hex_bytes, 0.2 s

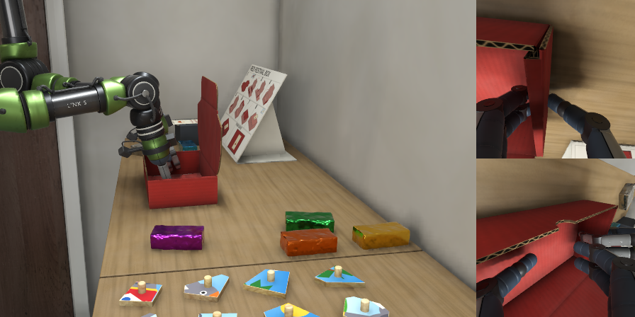R -177 339 1153, 8 71 70, -29 -66 70, 48, tips 0 -33 146, 12 32 147, -12 32 147. L -181 364 1295, 33 94 7, -23 0 97, 3, tips 0 -4 142, 12 -24 145, -12 -24 146. Base. Camera 394, 0 26 97, 100 0 0

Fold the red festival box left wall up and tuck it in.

7FF7FD7FF8008008009F38008008008008008008008008007FF7FD800800800800FFF8008408348007CC80C8007D1816A487ED805
